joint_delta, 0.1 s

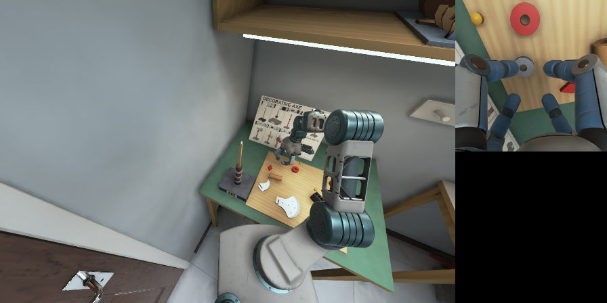R joints 63 -58 37 97 -3 44 -96, 559 -173 67, 3 3 -100, -5 100 3, 54, tips 0 -36 157, 36 0 158, 0 36 158, -36 0 158. Torso joints 584. Base. Camera 18 162 771, 64 0 -77, 0 -100 0

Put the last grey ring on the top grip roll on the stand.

R484523522467522525482499i500500500m500500500r500500500 B500500500
